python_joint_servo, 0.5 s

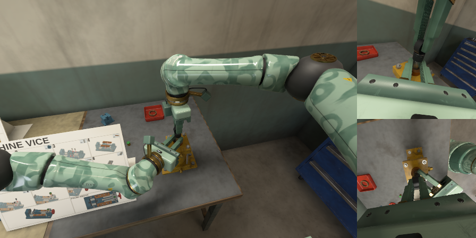R joints 96 25 -96 91 124 -102 4, 482 -97 230, -1 0 -100, -100 -8 1, 14. L joints 78 17 -118 103 -18 -61 -47, 477 -91 179, 70 -69 -18, -70 -71 0, 19. Torso joints 399. Base. Head -13 44. Camera 126 -18 620, 71 -16 -69, -22 -98 0
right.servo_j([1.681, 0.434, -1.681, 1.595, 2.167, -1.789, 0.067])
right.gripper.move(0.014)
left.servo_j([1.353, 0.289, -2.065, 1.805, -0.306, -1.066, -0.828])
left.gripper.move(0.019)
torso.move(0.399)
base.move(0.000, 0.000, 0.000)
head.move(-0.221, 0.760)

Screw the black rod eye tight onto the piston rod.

right.servo_j([1.762, 0.427, -1.792, 1.602, 2.177, -1.665, 0.676])
right.gripper.move(0.008)
left.servo_j([1.352, 0.290, -2.065, 1.807, -0.312, -1.068, -0.827])
left.gripper.move(0.007)
